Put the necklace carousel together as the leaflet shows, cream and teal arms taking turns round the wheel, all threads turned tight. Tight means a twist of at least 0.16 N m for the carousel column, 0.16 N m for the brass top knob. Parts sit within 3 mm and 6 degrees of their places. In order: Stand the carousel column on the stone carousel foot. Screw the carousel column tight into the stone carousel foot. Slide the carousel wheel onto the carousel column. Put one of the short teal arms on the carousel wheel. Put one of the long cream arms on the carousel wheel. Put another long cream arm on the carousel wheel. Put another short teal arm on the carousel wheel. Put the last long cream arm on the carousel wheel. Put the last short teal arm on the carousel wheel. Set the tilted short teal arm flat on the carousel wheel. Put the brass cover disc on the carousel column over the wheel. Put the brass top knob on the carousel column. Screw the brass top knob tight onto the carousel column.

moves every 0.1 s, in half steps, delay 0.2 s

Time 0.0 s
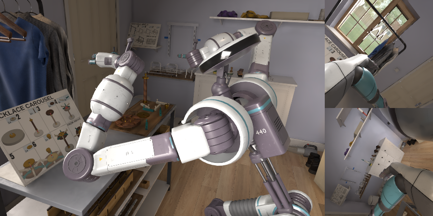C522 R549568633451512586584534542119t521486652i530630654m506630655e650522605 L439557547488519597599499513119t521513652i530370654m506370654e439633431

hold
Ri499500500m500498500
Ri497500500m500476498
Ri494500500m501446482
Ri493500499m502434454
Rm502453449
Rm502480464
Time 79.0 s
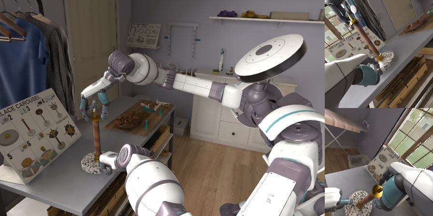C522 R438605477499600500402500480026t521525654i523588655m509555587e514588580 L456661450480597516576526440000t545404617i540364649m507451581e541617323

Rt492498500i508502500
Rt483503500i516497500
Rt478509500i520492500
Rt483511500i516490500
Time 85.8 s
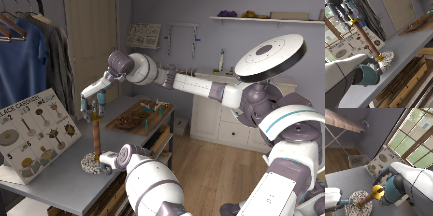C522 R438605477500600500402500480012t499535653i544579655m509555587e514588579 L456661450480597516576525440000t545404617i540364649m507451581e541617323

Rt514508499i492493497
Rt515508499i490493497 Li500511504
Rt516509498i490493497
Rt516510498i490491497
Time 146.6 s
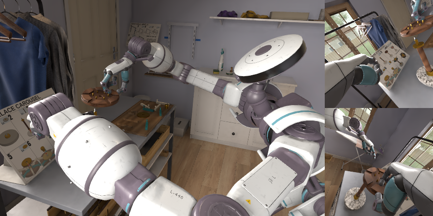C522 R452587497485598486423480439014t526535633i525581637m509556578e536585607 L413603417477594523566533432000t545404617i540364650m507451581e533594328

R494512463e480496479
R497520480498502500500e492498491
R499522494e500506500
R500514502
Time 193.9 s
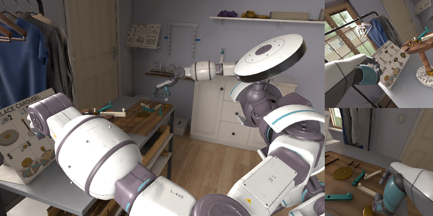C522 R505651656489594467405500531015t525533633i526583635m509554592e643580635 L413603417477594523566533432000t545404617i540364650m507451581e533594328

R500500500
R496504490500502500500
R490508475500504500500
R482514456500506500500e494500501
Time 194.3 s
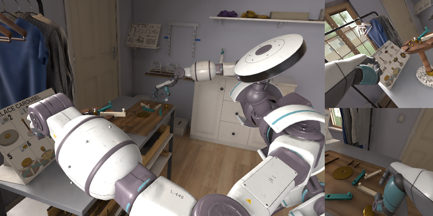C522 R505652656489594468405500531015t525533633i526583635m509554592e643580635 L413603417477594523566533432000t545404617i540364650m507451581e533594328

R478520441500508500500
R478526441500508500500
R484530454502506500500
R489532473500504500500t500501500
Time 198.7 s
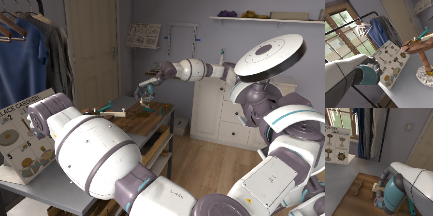C522 R477627584483593466410500545001t524543632i529571635m509556579e612591639 L413603417477594523566533432000t545404617i540364650m507451581e533594328

R460458395498504500500
R459458393498504502500e378538472
R462458395
R462456395498502500500
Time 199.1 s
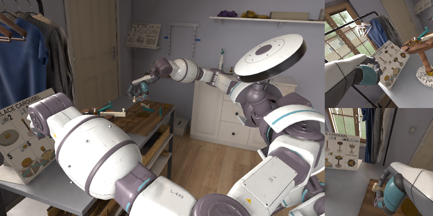C522 R469618563482592465412500547001t524543632i529571635m509556579e589601635 L413603417477594523566533432000t545404617i540364650m507451581e533594328

R462458395496502501500
R460458395498504500500
R460458395498504502500e379502435
R462458395e387494432
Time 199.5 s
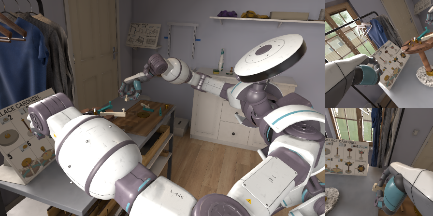C522 R460610541480591464412500548001t524543632i529571635m509556579e563606625 L413603417477594523566533432000t545404617i540364650m507451581e533594328

R462456395498502502500t504513495e390488423
R462456395498504502500e395486420
R461462393e400484416
R459464393498504500500e408480412
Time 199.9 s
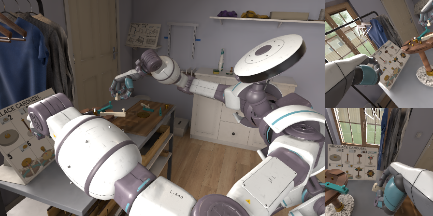C522 R452601520479591464414500550001t525543632i529571635m509556579e541604611 L413603417477594523566533432000t545404617i540364650m507451581e533594328

R459466393498504500500e413478407
R459468393498504502500e421474406
R461474391e427478403
R461480389498504502500e435478404
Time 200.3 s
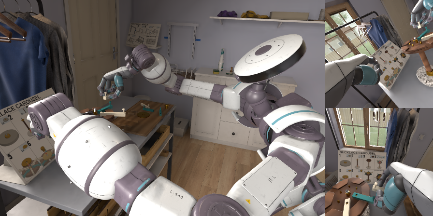C522 R444594499478590463415501553001t525543633i529571635m509556579e523600592 L413603417477594523566533432000t545404617i540364650m507451581e533594328

R459486389496504503500e440480401
R459490389e446482400
R459498391498502502500e453486403
R462508397499504504500e463490411
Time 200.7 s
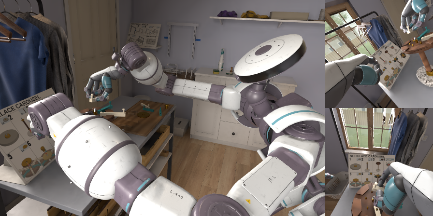C522 R435590476476590462416501555001t525543633i529571635m509556579e510596572 L413603417477594523566533432000t545404617i540364650m507451581e533594328

R467518412
R480528445498502502500
R490536477
R498528498
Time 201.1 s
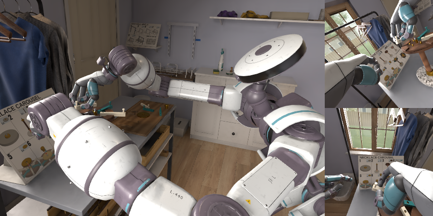C522 R428591456475589463417500556001t525543633i529571635m509556579e503595556 L413603417477594523566533432000t545404617i540364650m507451581e533594328

hold
hold
hold
hold
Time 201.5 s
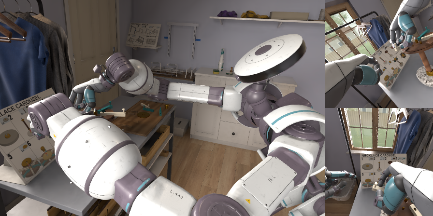C522 R427596455474589462417500556001t525543633i529571635m509556579e504597557 L413603418477594523566533432000t545404617i540364650m507451581e533594328

R498500500502494502500
R498500500503490504500
R500504500503488504500
R502508500502490502500
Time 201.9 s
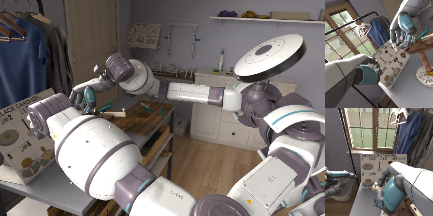C522 R427596455475589463416499554001t525543633i529571635m509556579e504597557 L413603417477594523566533432000t545404617i540364650m507451581e533594328

R500508500
hold
hold
hold
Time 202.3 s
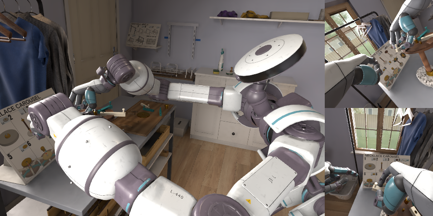C522 R427597455476589462413497550001t525543633i529571635m509556579e504599559 L413603417477594523566533432000t545404617i540364650m507451581e533594328

R500502502502504500500
R501506504506506497500
R500510502
R500514500e500496502
R500516500504500499500
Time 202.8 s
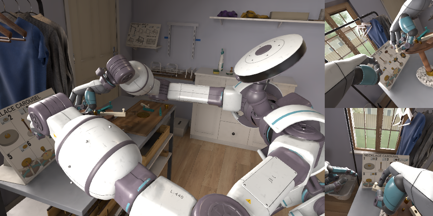C522 R427598456476590465415497552001t525543633i529571635m509556579e504598558 L413603417477594523566533432000t545404617i540364650m507451581e533594328

R500514500506500497500
R500514498511500494500
R497516496515500491500
R497514496515500493500
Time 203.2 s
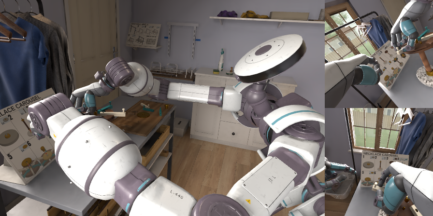C522 R427601456477592467415497552001t526543633i529571635m509556579e504597557 L413603417477594523566533432000t545404617i540364650m507451581e533594328

R500510498511502494500
R500504500508500497500t504513494
hold
R500500500
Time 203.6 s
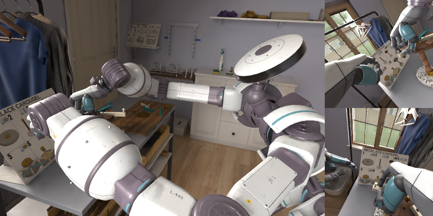C522 R427604455481595476415496552001t526543633i529571635m509556579e502595553 L413603417477594523566533432000t545404617i540364650m507451581e533594328

hold
hold
Rt502506498i500493497
Rt500500501i500499500
Rt500499500i500501500
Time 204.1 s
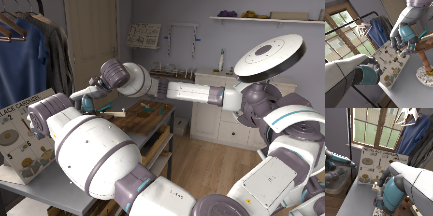C522 R427604455482596477414496551001t526543633i529571635m509556579e502595553 L413603417477594523566533432000t545404617i540364650m507451581e533594328

hold
Rt500499499i500501499
hold
Rt501495500i500505500m500500501
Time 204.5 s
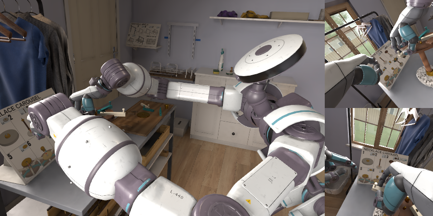C522 R427604455482596477414496551003t526541633i529573636m509556579e502595553 L413603417477594523566533432000t545404617i540364650m507451581e533594328

Rt500494500i499507500m500499506
Rt499496500i498505500m500500507
Rt499500500i498502500m500500507
Rt498502500m500500507
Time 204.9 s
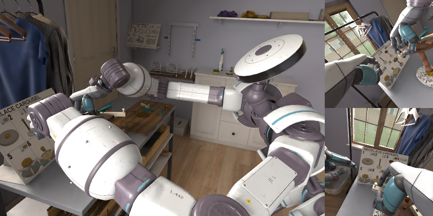C522 R427604455482596477414496551011t526536633i528579635m509555583e502595553 L413603417477594523566533432000t545404617i540364650m507451581e533594328

Ri499500500m500499506
R502500500500498500500m500499504
R506500497500492500500m500499502
R510500496500486500500
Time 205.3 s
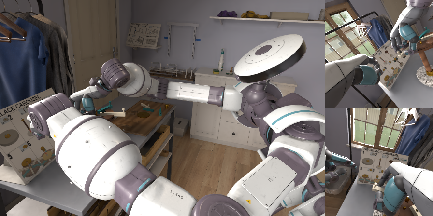C522 R427604455482596477414496551010t524537633i526579635m509555591e502595553 L413603417477594523566533432000t545404617i540364650m507451581e533594328

R513500496500482500500m500500501
R515500495500480500500
R517500493500478500500
R517500493500476500500
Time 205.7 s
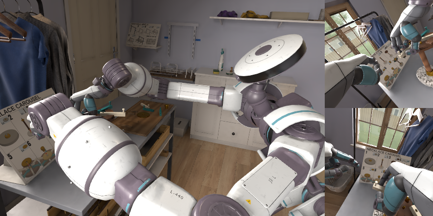C522 R429604454484596475410496543009t524537633i526580635m509554593e503596556 L413603417477594524566533432000t545404617i540364650m507451581e533594328

R519500495500474500500e508504525
R520500499498474500500e511506531
R522500498498472500500e511508531
R524500498500470500500
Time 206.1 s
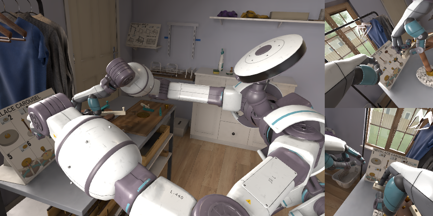C522 R433604453488596473404495527009t524537633i526580635m509554593e505597561 L413603417477594524566533432000t545404617i540364650m507451581e533594328

R524500500500468498500
R524498500500466498500
R527500504498466500500
R527500504498464500500
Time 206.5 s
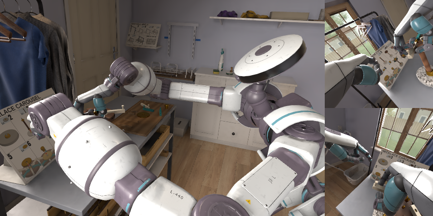C522 R438604453494596471400496506009t524537633i526580635m509554593e507600567 L413603417477594524566533432000t545404617i540364650m507451581e533594328

R528500507498464500500
R526500508500462498500
R528500509500462498500e515512528
R526500512500462500500e515508526
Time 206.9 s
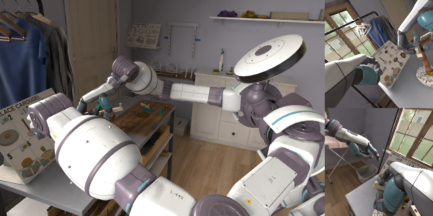C522 R444604454501596471402495481009t524537633i526580635m509554593e510603572 L413603417477594524566533432000t545404617i540364650m507451581e533594328

R527500514500462500500
R525500516500462498500
R523500518500462498500
R521502519500462498500
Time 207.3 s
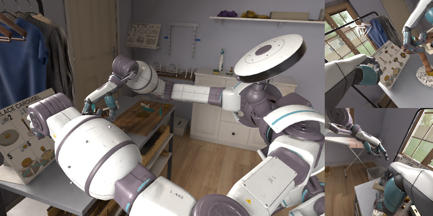C522 R450604456509596473411495455009t524537633i526580635m509554593e513605577 L414603417477594524566533432000t545404617i540364650m507451581e533594328

R521500519500462498500
R520500521500462498500
R518500521500462500500
R516500524500464500500e503506506
